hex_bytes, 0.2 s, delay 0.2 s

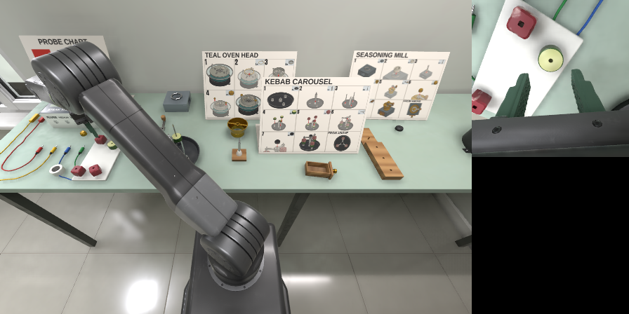R -522 546 590, 0 100 -1, 81 0 58, 48. Base. Head 0 50. Camera 1506, 0 77 64, 100 0 0

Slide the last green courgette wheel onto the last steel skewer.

7FA80081F800800800907800800800800800
